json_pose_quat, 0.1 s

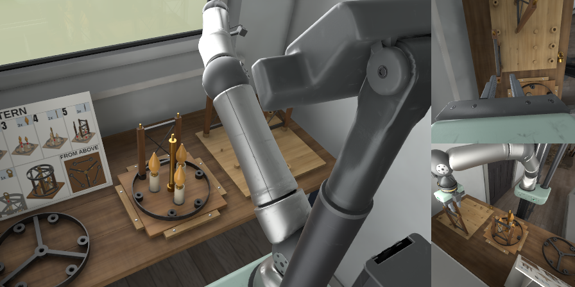R 688 -205 1029, -1 -16 -99, -100 -1 1, 30. Camera -203 416 1719, 60 -44 -67, -51 -85 10
{"arm": {"position": [0.688, -0.205, 1.029], "rotation": [0.057, 0.708, -0.701, 0.053], "gripper": 0.030}}

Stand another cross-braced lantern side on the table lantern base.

{"arm": {"position": [0.698, -0.237, 1.022], "rotation": [0.037, 0.710, -0.703, 0.036]}}
